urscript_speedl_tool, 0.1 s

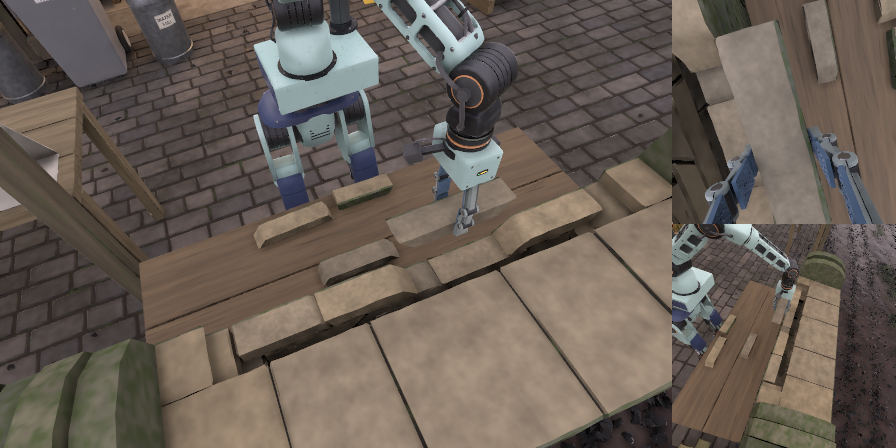R 154 598 437, 0 100 0, -36 0 93, 59. Base. Camera 919, -8 81 58, 100 10 0

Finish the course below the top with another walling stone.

speedl(in_tool([0.054, -0.162, -0.073, 0.01, -0.04, 0.02]), a=5)
rq_move(172)
set_base([0.000, 0.000, 0.00])
